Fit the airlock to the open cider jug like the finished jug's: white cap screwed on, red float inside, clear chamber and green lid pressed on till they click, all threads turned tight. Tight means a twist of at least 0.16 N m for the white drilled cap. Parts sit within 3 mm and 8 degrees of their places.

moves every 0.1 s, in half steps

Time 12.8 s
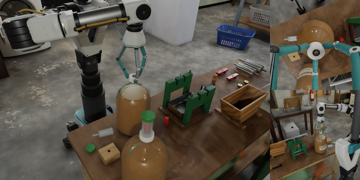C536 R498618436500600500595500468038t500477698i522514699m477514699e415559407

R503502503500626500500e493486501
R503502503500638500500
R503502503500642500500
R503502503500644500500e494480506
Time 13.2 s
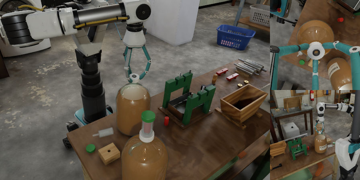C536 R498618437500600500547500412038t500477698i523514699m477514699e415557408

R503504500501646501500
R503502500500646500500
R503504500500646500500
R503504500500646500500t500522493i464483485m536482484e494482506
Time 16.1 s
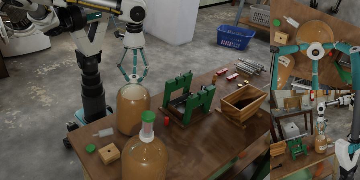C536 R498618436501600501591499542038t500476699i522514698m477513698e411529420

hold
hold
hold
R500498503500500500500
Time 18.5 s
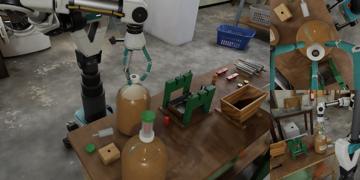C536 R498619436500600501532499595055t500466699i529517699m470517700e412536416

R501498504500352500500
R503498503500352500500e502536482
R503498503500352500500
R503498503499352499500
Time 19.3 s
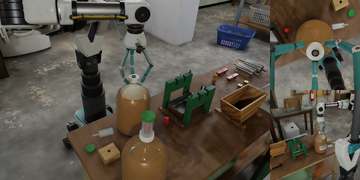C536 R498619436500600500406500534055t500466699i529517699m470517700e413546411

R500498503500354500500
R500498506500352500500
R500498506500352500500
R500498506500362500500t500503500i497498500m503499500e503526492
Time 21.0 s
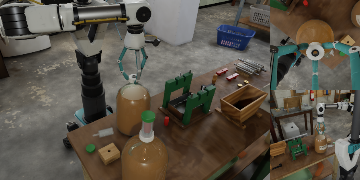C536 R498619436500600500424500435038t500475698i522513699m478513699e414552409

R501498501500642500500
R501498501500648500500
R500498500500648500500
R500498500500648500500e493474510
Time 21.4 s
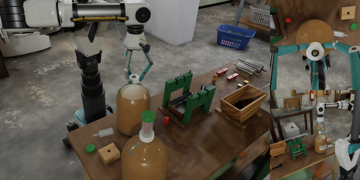C536 R498620436500600500401500511038t500475698i522512699m478514699e413548411

R499498501500648500500
R499498501499650501500
R499498501499650501500i465482485m533477485
R499498501500648500500e493472513
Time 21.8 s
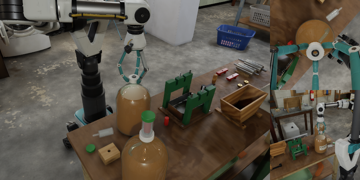C536 R498620436500600500441499581038t500475698i522513699m478514699e413543412

R499498501499648499500
R497496503499648499500
R497498503499648501500
R498498504500648500500e498466518
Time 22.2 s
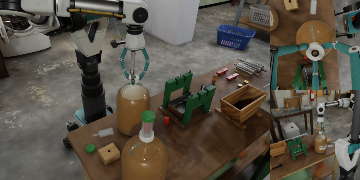C536 R498620436500600500520500598038t500475698i522513699m478514699e412538415

R498498504500648500500
R498498504500648500500
R498498504500638500500
R500496503500598500500
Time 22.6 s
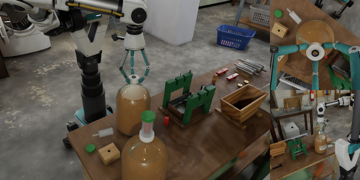C536 R498620436500600500584500554038t500475698i522513699m478514699e412532418

R500496503500554500500i465482485m532477485
hold
hold
hold
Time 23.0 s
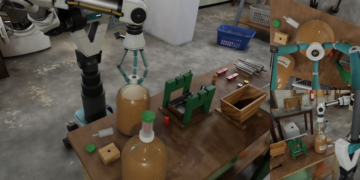C536 R498620436500600500591499541038t500475698i522513699m478514699e412531419

Rt500523493i466483486m531478486
Rt500511497i483492495m515489495
Rt500499500i500500501m500500501
Ri501500500m499501500
Rt500499500i501500500m499501500
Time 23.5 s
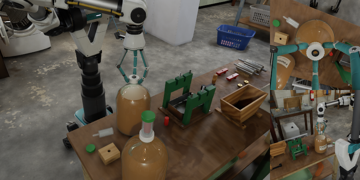C536 R498620436501600500591499541043t500473698i524514700m476515700e412531419

Rt500499500i501500499m499500499
Rt500497500i502501500m498501500
Rt500494501i505503500m495502500
Ri504502500
hold
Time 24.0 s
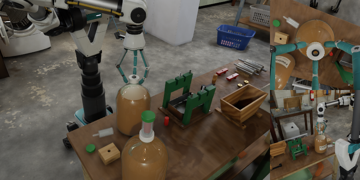C536 R498620436500600500591499541053t500468699i529517700m472517700e412531419

Rt500499500m499500500
R500498503499472501500t500499500
R500498503499426501500e500518489
R500498503500386500500
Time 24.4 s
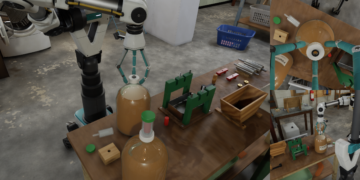C536 R498620436500600500585500553055t500466699i529517699m471517700e412531419

R500498500500364500500
R501498501500356500500
R501498501500352500500e501536480
R503498503500350500500
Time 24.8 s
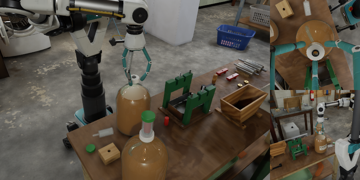C536 R498620436500600500533500594055t500466699i529517699m471517700e412537415

R503498503500350500500
R501498504500352500500
R501500501500352500500e502534484
R501498504500352500500
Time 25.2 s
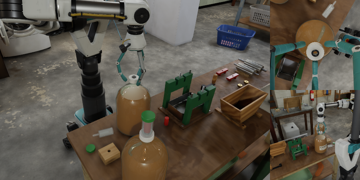C536 R498620436500600501443499582055t500466699i529517699m471517700e413543413

R501498504499352499500
R501498504499350499500e499530487
R501498504499350499500
R501498504500350500500
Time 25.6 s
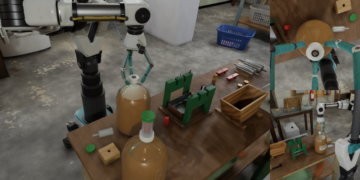C536 R498620436500600500401500513055t500466699i529517699m471517700e413547411

R500498506500352500500e500530489
R501498504500352500500
R498498504500352500500m500499500
R500498506500380500500t500505500i496498500m504497500e502522493
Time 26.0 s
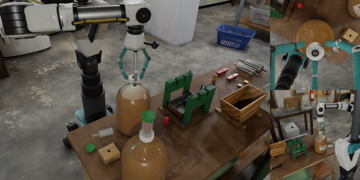C536 R498620436500600500424500435055t500466699i529517699m471517700e414552409

R500498503500424500500
Rt500505500i496498500m505498500
Rt500505500i496497500m505498500
Rt500505500i496497500m505498500
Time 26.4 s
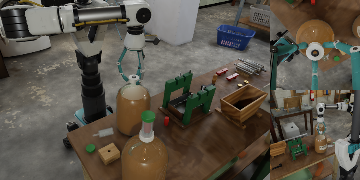C536 R498620436500600500449500414043t500473699i524514699m475514700e414553409

Rt500499500i496498500m500500499
Rt500507498i491495497m510495497
Rt500518495i479488493m523487492
Rt500527491i468481486m535480486
Rt500527490i467481485m536480485
R500496503500526500500
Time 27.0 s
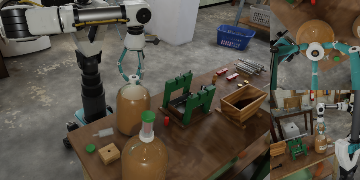C536 R498620436500600500449500414038t500476698i522513699m477513699e414553409

R500496503500568500500t500526491i467481486
R501496501500606500500e493484504
R501496501499626501500i466482486
R500496500499632501500
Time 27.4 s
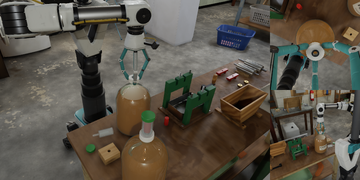C536 R499620436500600500411500454038t500476698i522513699m477514699e414551409

R500496500499634501500e490476507
R499496501499636499500
R499496501499636499500
R499496501499636499500
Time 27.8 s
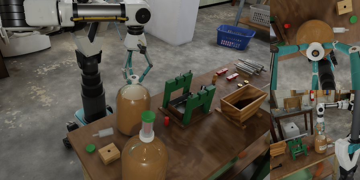C536 R499620436500600500404500528038t500476698i522513699m477514699e413547411

R499496501500636500500e495476510
R499496501500636500500
R499496501500636500500
R497496503500624500500
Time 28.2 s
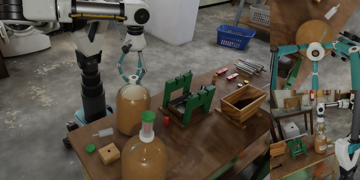C536 R498620436500600500450500586038t500476698i522513699m477514699e413543412

R497496503500602500500e493478510
R498496504499582501500t500525492i465482486m535478485
R498496504499570501500
R500496503499566501500
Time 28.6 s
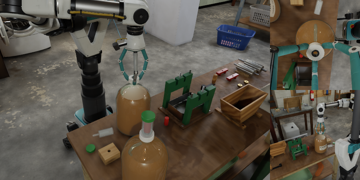C536 R498621436500600500495500600038t500476698i522513699m477513699e412539414

R500496503500564500500
R500496503500564500500
R500496503500564500500
R500496503500564500500
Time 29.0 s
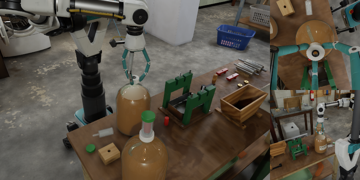C536 R498621436500600501531499595038t500476698i522513699m477513699e412538415

R500496503499564501500
R500496503499564501500t500524492i465482485m536480485e498482510
R500496503499564501500
R500496503499564499500
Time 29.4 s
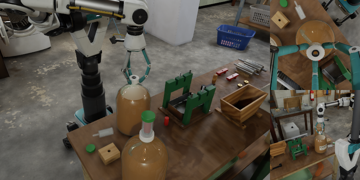C536 R498621436500600500562500578038t500476698i522513699m477514699e412535417

R500496503499564499500
R500496503500564500500
R500496503500564500500
R500496503500552500500
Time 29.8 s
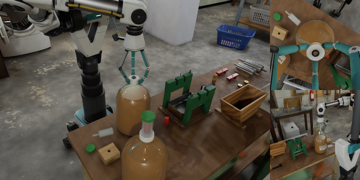C536 R498621436500600500586499551038t500476698i522513699m477514699e412532418

hold
R500496503499514501500
hold
hold
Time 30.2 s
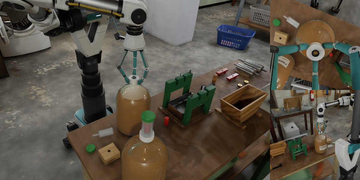C536 R498621436500600500590500543038t500476698i522513699m477514699e412531419

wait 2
Rt500523493i466484486m533480486
Rt500511497i483492495m517490495
Rt500499500i500500501m500500501
Ri501500500m499501500
Rt500499500i501500500
Rt500498500i501501499m499500499
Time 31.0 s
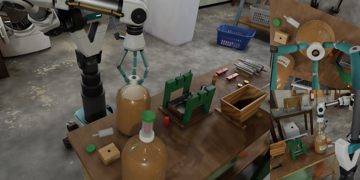C536 R498620436500600500590500543043t500474698i525515700m475515700e412531419

Rt500497500i502501500m498501500
Rt500494500i504503499m496502500
Rt500495501i504502500m496502500
Rt500496501
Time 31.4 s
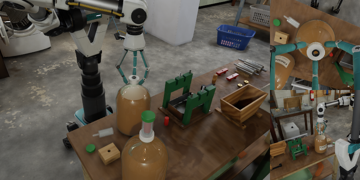C536 R498620436500600500590500543054t500468699i529517699m471517699e412531419

hold
R500498503500470500500
R500498503500424500500e499520487
R501498501500382500500
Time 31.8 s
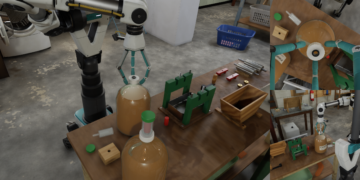C536 R498620436500600500578500562055t500467699i529517699m471517699e412532418

R501498501500360500500
R501498501500352500500
R501498501500348500500e496538479
R501498501500348500500
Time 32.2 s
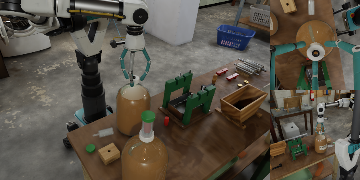C536 R498620435500600500507500600055t500467699i529517699m471517699e412538415

R503498503500346500500
R501498504500346500500
R503498503500346500500e503532486
R501496504500348500500
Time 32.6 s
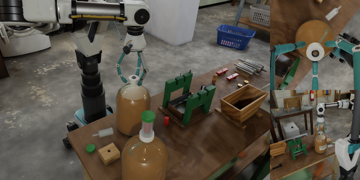C536 R498621436500600500429500571055t500467699i529517699m471517699e413544412

R503496506500348500500
R501498504500348500500
R501498504499348499500e499532487
R501498504500376500500t500505500i496498500m504497500
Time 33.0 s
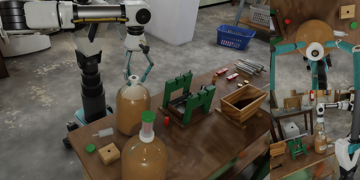C536 R499620436500600500400500494054t500467699i529517699m471517699e414549410

R501498504500422500500
R501498504500464500500t500505500i496498500m504497500
Rt500505500i496498500m504498500
Rt500505500i496498500m501500500
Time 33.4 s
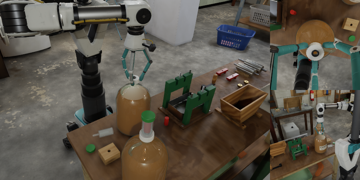C536 R499620436500600500405500470043t500473699i524514699m475514700e414550410

Rt500501500i496498500
Rt500506498i493496498m508495498
Rt500516495i481488493m522487493
Rt500526491i469481487m533481487
Rt500527490i466481485m535480485
R499498501500526500500i466482486
R499496501500566500500t500526491e494484506
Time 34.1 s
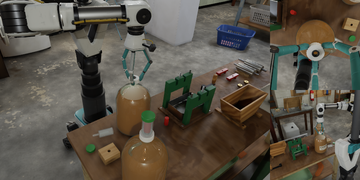C536 R499621436500600500404500472038t500477698i523513699m477514699e414550410

R499496501500604500500m534479486
R499496501499624501500i466482486
R499496501499632501500
R497498503500634500500
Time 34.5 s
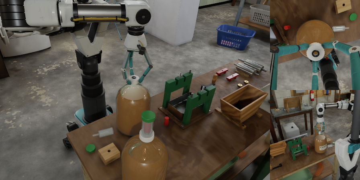C536 R499621436500600500406499533038t500477698i522513699m477514699e414547411

R497496503499634499500e490474510
R497496503499634499500
R497496503499634501500
R498498504500634500500
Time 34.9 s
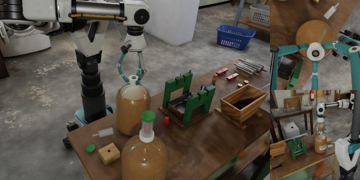C536 R498621436500600500454500589038t500477698i522513699m476514699e412542413

R498496504500634500500e494470514
R498496504500634500500
R498496504500634500500
R500496506499634501500t500525492i465482486m535479485
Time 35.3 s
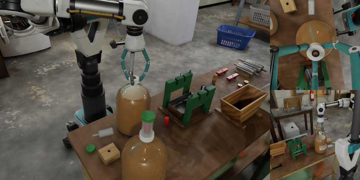C536 R498621436500600501527499596038t500477698i522513699m477514699e412537415

R500496506499634501500
R500496506499634501500
R501496504500608500500e498474516
R500496503500566500500
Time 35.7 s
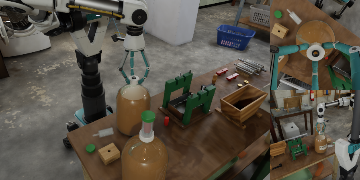C536 R498621436500600500584500555038t500477698i523513699m477514699e412533418

R500496503500530500500
Ri464484486
hold
Ri463485485m533477485
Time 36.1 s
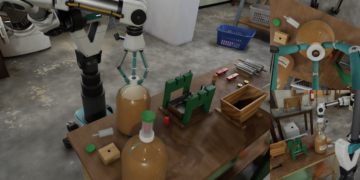C536 R498621436500600500590500543038t500477698i523512699m477515699e412531419

Rt500517495i473489491m524483491
Rt500505499i492497498m507495498
Rt500499500i501500500m500501500
Rt500499500i501501500m499501500
Rt500499500i501501500m499501500
Rt500498500i501501500m498501500
Rt500494500i504503500m495502500
Rt500493500m496501500
Ri502502500m497500500
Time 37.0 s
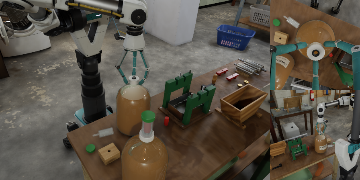C536 R498621436500600500590500543053t500469699i529516699m472518699e412531419

Rt500498501m499499500
R500498503500490500500
R501498501500448500500
R501498501500404500500
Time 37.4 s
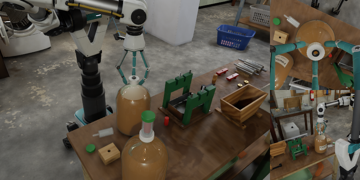C536 R498621436500600500587500550055t500466700i529516699m471517699e412532418

R501498501500370500500
R501498501500354500500e495538477
R501498501499350499500
R503498503499348499500
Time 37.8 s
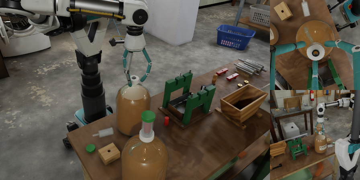C536 R498621436500600501538500592055t500466700i529516699m471517699e412538415

R503498503500348500500
R503498503500348500500e505534485
R501498504500348500500
R501498504500346500500
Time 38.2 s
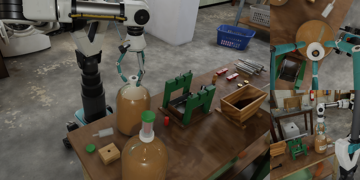C536 R498621436500600500447500584055t500466700i529517699m471517699e413543412

R501498504500346500500e502530487
R501498504500348500500
R501498504499348499500
R501498504499358499500t500504500i497499500m502498500
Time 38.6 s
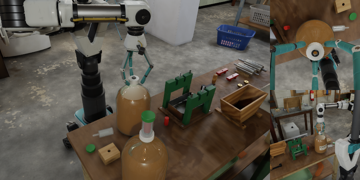C536 R498621436500600500401500515055t500466700i529517699m471517699e413548411

R500498503500400500500t500505500i496498500m504498500
R500498503500446500500t500505500i496498500m504498500
Rt500505500i496498500m504498500
R501498504500494500500t500505500i496498500m504498500
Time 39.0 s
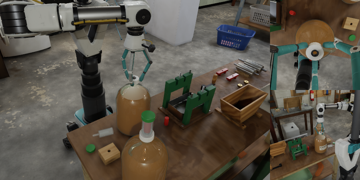C536 R498621436500600500404500472044t500473700i524514699m474515699e414551409

Rt500501500i496498500m500500501
R500498503t500501500i500499500m501499500
Rt500512496i487492496m515491495
Rt500523492i474485490m528484489
Rt500529489i466480485m535480485
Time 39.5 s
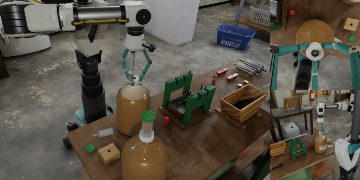C536 R498621436500600500404500471040t500475699i522513699m476514699e414551409

R500496503500510500500
R500496503500546500500t500527491m535480486e494490503
R499496501500586500500
R499496501499614499500i465482486
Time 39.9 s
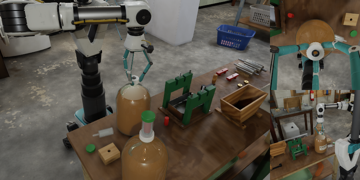C536 R499621436500600501401500490038t500476698i524510699m479516699e414549410

R499498499499628501500i464485486m531477486e494476508
R499496499499634501500i462487485m529475486
R497498497500630500500i461489485m527473486
R496496501500606500500i459494485m525467486
